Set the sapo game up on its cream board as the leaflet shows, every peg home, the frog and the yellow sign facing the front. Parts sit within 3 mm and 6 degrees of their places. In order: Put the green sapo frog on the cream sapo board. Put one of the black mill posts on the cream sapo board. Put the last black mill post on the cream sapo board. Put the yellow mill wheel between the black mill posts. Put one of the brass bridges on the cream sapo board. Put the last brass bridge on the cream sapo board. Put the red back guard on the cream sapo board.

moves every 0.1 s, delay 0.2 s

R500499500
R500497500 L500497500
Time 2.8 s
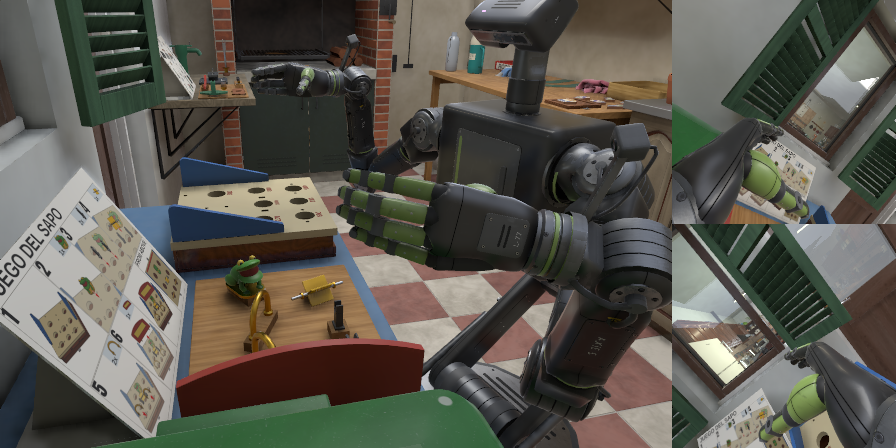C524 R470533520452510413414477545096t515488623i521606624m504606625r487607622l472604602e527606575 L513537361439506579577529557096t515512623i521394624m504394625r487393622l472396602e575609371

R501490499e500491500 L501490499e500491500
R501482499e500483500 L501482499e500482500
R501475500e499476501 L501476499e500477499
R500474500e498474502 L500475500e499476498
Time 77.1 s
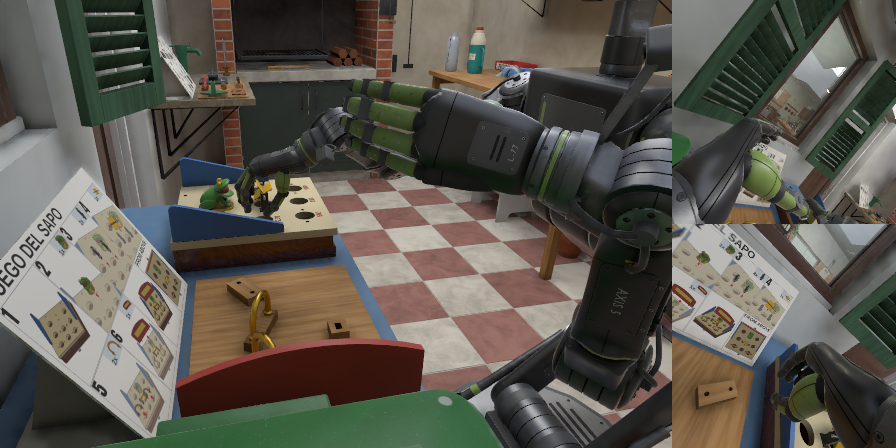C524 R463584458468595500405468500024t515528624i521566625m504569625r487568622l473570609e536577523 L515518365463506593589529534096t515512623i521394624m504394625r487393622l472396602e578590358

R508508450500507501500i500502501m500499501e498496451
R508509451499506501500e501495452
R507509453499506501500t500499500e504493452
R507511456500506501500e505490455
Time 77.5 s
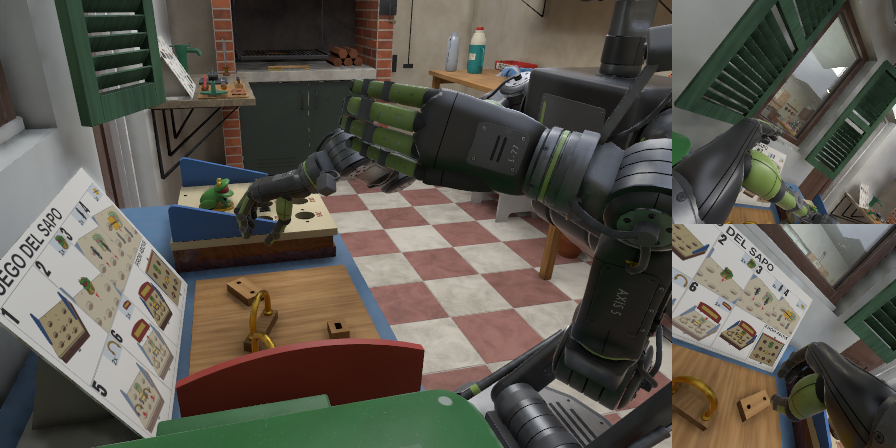C524 R466587436467595502406467510025t515527625i521567625m504567625r487568622l473570609e534577502 L516518365463506593589529534096t515512623i521394624m504394625r487393622l472396602e578590358

R506511462500505501500e503485463
R504511473499503501500e501486475
R502510484499502501500e501490485
R501506494e500495493
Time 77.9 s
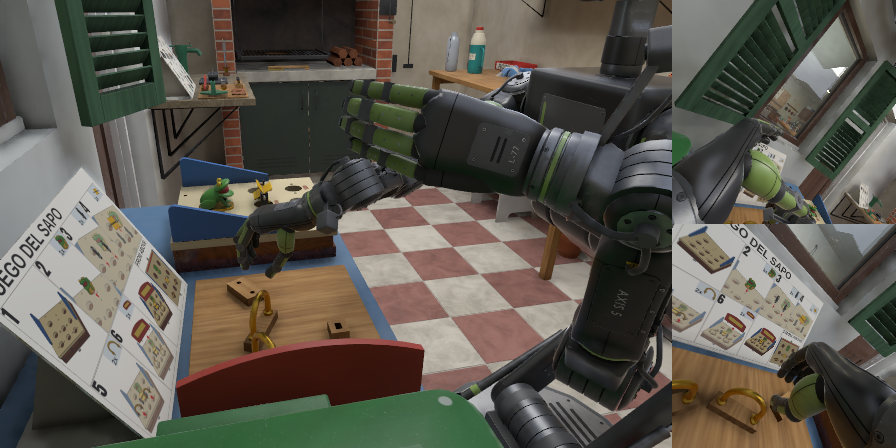C524 R469593417467594505407467518026t515526625i521567626m504568626r487568622l473570609e535573483 L516518365463506593589529534096t515512623i521394624m504394625r487393622l472396602e578590358

hold
hold
hold
R501499501
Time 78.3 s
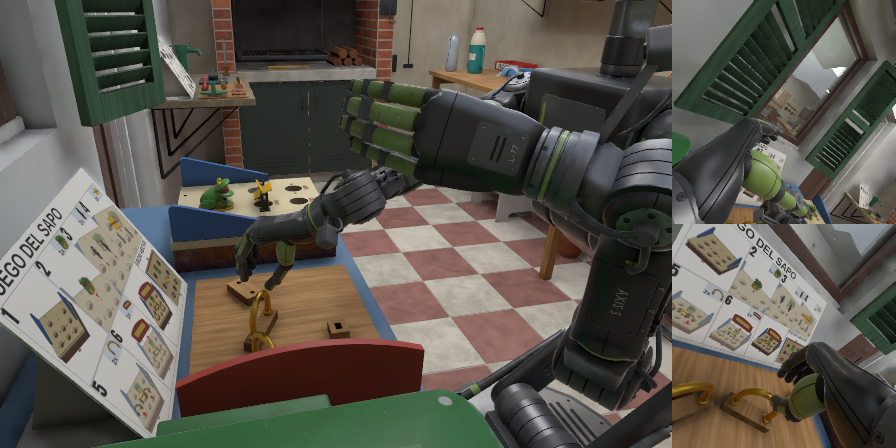C524 R469595414467594504408467519026t515526625i521567626m504568626r487568622l473570609e535570479 L515518365463506593589529534096t515512623i521394624m504394625r487393622l472396602e578590358

hold
R501500502
hold
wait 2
R501508502500501500500e500499500
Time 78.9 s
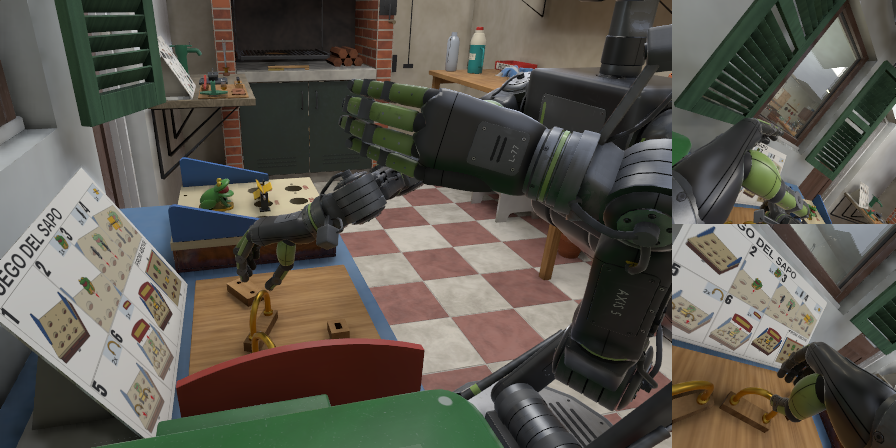C524 R469595414467594504408467519026t515526625i521567626m504568626r487568622l473570609e535570480 L516518365463506593589529534096t515512623i521394624m504394625r487393622l472396602e578590358

R501517502e499499501
R500517501e499498501
R500512501
R501505501
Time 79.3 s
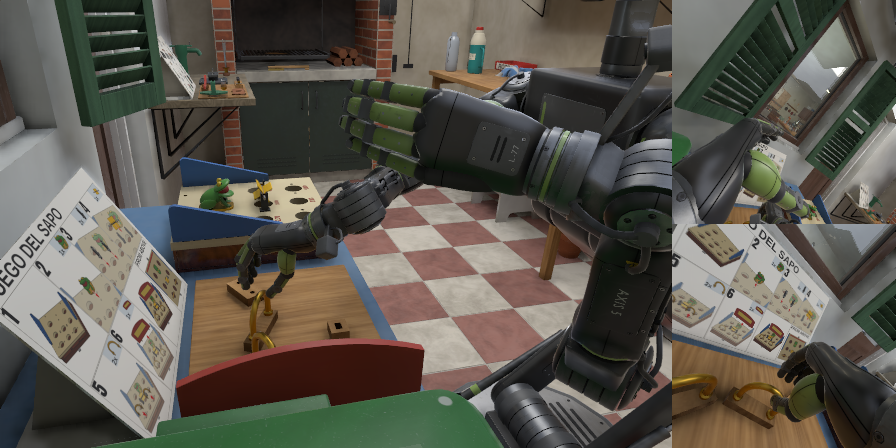C524 R469601414467594505408467520026t515526625i521567626m504568626r487568622l473570609e535570480 L516518365463506593589529534096t515512623i521394624m504394625r487393622l472396602e578590358

hold
hold
Rt500506500i500494500m500495500r500495500l500495500
hold
Ri500494500m500494500r500494500l500495500
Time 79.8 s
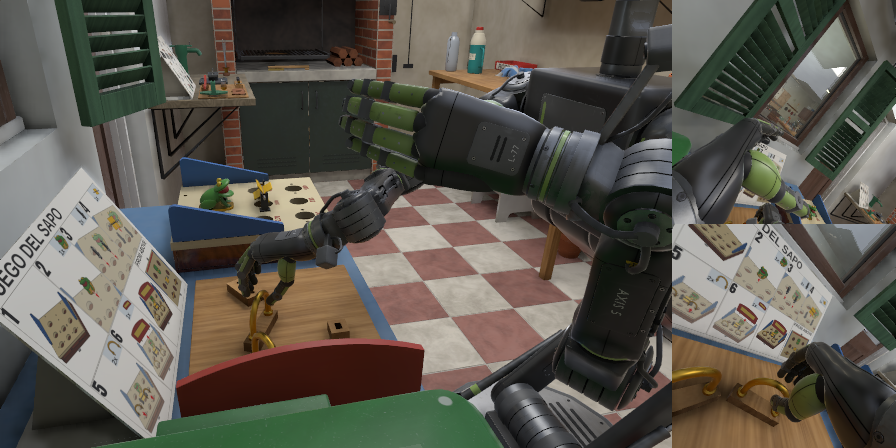C524 R469603414467594505408467520026t515526625i521567626m504567626r487568622l473570609e535570480 L516518365463506593589529534096t515512623i521394624m504394625r487393622l472396602e578590358

Rt500505500i500494500m500494500r500494500l500495500
Rt500505500i500494500m500494500r500494500l500495500
Rt500505500i500494500m500494500r500494500l500495500
Ri500493500m500494500r500494500l500495500
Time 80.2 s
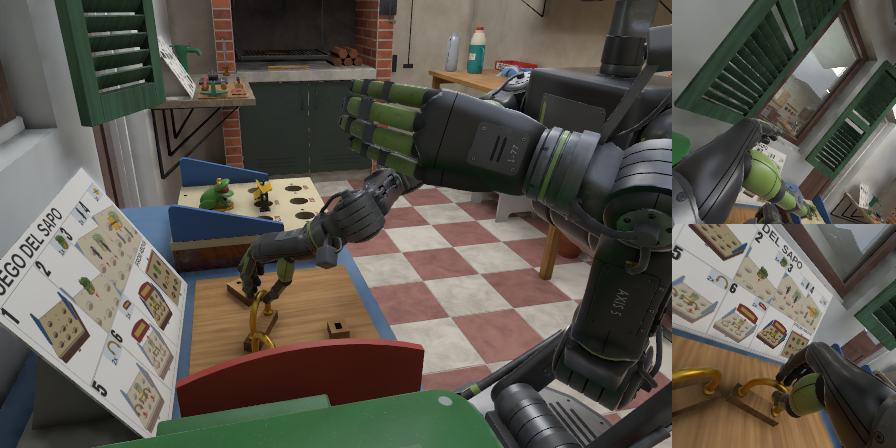C524 R469603414467594505408467520012t515533625i521559626m504560626r487560622l473563609e535570480 L516518365463506593589529534096t515512623i521394624m504394625r487393622l472396602e578590358

Rt500500499i500499499m500497499r500494500l500495500
Rt500507498i500496498m500499499r500494500l500493500
Rt501511496i499495497m500499498
Rt501511497i499496498
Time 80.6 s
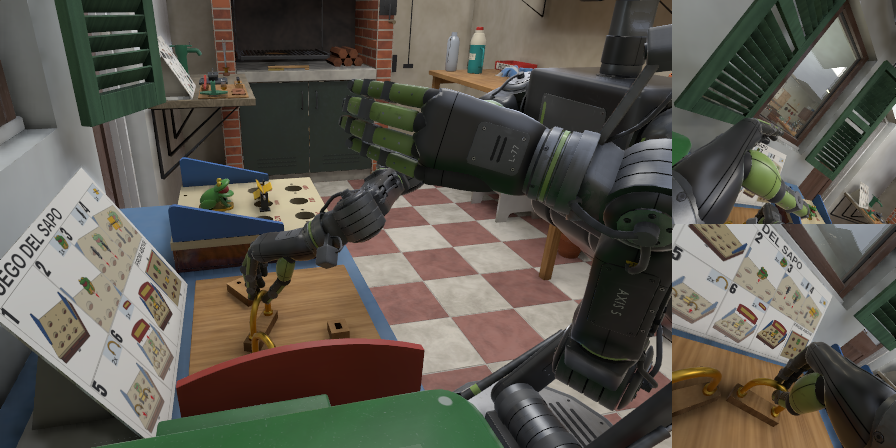C524 R469603414467594505408467520008t515533625i521556626m504555626r487553622l472556609e535570480 L516518365463506593589529534096t515512623i521394624m504394625r487393622l472396602e578590358

Ri499495498
Rt500508498m500497499
hold
hold
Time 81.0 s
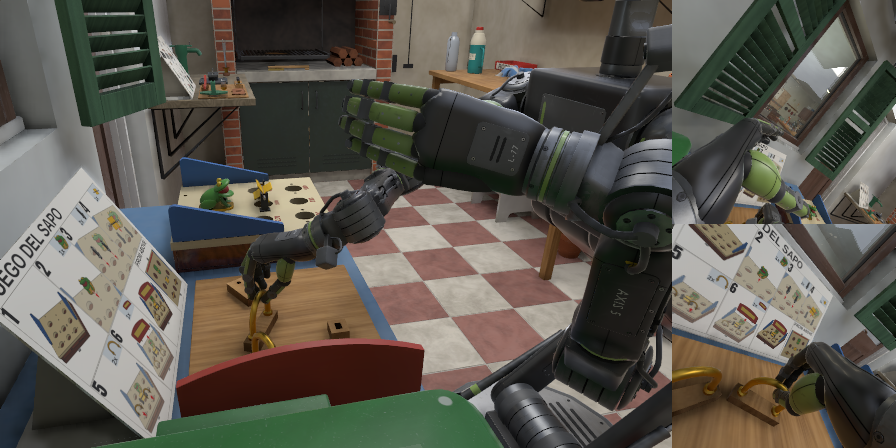C524 R469603414467594505408467520006t515535624i521556626m504557625r487550622l472552609e535571480 L515518365463506593589529534096t515512623i521394624m504394625r487393622l472396602e578590358

hold
hold
R500497502
hold
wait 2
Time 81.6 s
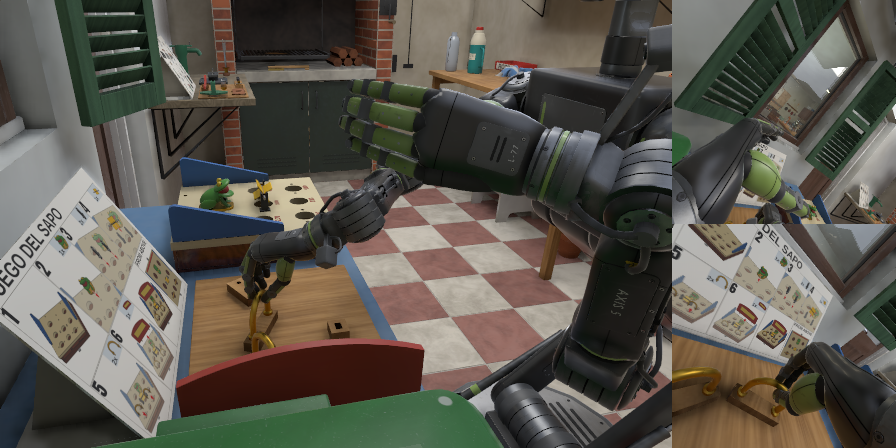C524 R469603414467594505408467520006t515535625i521556626m504557625r487550622l472552609e535570480 L516518365463506593589529534096t515512623i521394624m504394625r487393622l472396602e578590358

R501495501e498495500
R501492501e496491501
R500487501e494487501
R500482501e493483501
R500475501e491475502
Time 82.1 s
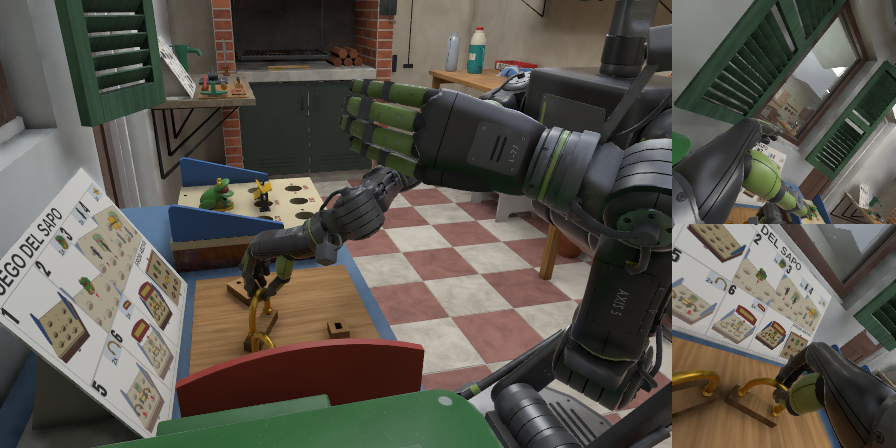C524 R469602414467594505408467520006t515535625i521556626m504557625r487550622l472552609e534569481 L515518365463506593589529534096t515512623i521394624m504394625r487393622l472396602e578590358

R501472501499500500500e491473502
R501481501e495483501
hold
hold
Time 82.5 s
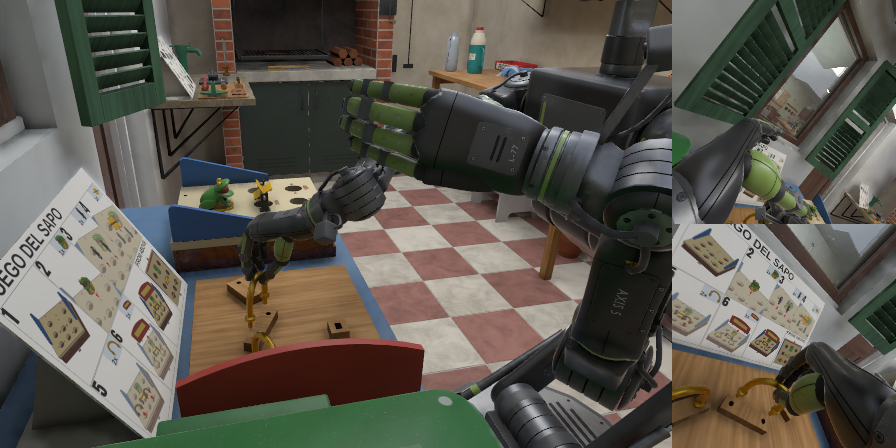C524 R469593414467594505408467519006t515535625i521556626m504557625r487550622l472552609e531559482 L515518365463506593589529534096t515512623i521394624m504394625r487393622l472396602e578590358

hold
hold
hold
R501483505e495486504
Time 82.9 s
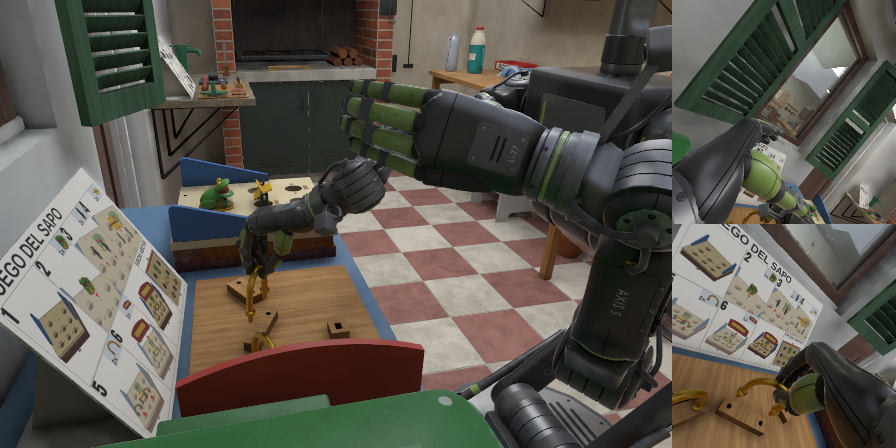C524 R469592414467594504408467520006t515535625i521556626m504557625r487550622l472552609e530558482 L515518365463506593589529534096t515512623i521394624m504394625r487393622l472396602e578590358

R501469511e491476511
R501462524500498501500
R502464537500497500500
R501469547500496499500
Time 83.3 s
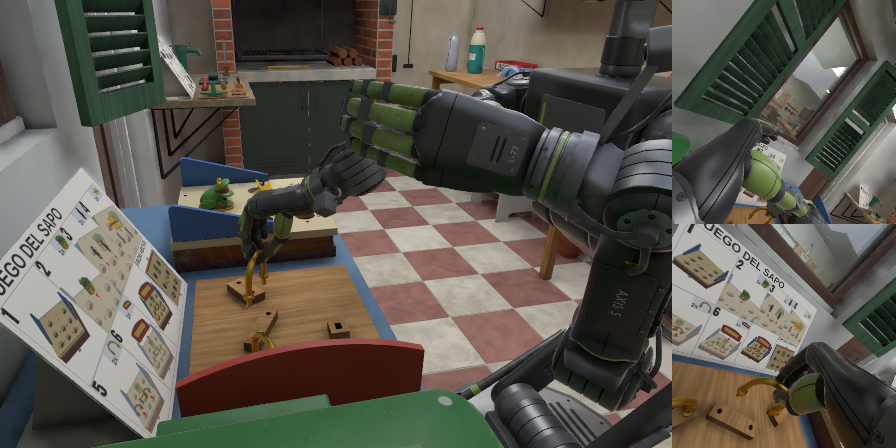C524 R469584417467594504408467519006t515535625i521556626m504557626r487550622l472552609e528553485 L515518365463506593589529534096t515512623i521394624m504394625r487393622l472396602e578590358

R502476552500495499500e494492553
R502482554500495500500e499495557
R502486555500496500500e504497557
R502490555501496499500e508497555
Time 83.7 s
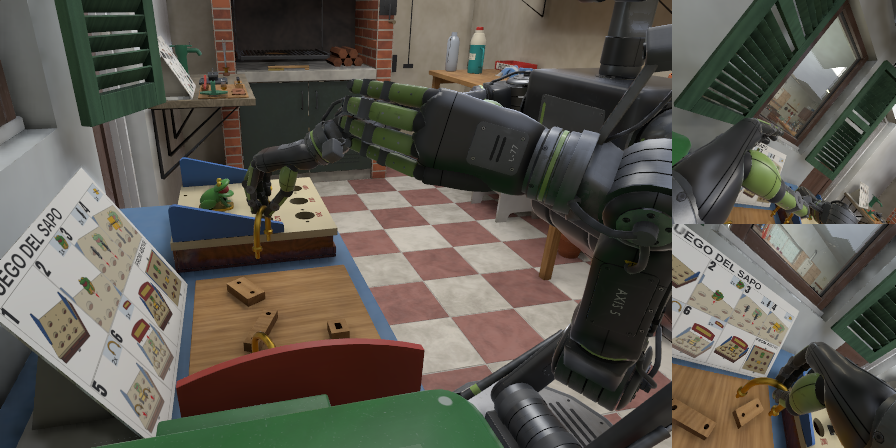C524 R470572437466594502407466513006t515535625i521556626m504557626r487550622l472552609e525548505 L515518365463506593589529534096t515512623i521394624m504394625r487393622l472396602e578590358

R502493556501495499500e513503555
R502493556500495500500
R502495556500495500500
R502497556501495499500
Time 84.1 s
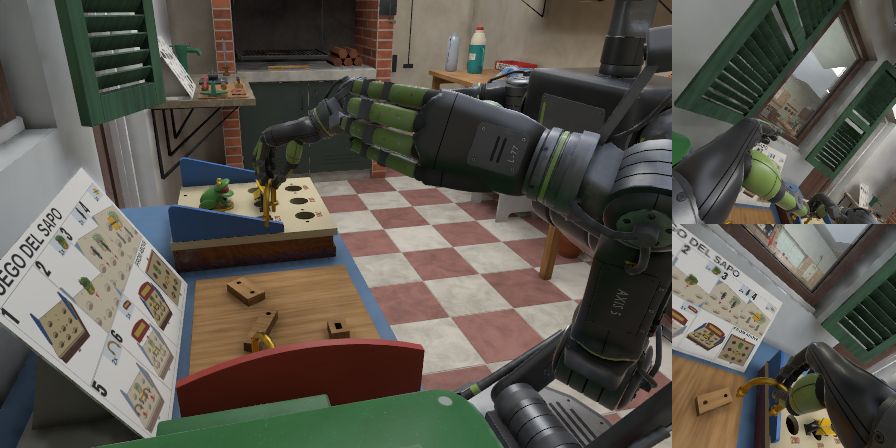C524 R470568461466594501406466506006t515535625i521556626m504557626r487550622l472552609e529548530 L515518365463506593589529534096t515512623i521394624m504394625r487393622l472396602e578590358

R502498556501496499500
R502499555500496500500
R502500555500495500500e536494543
R503501555500495499500e538492539
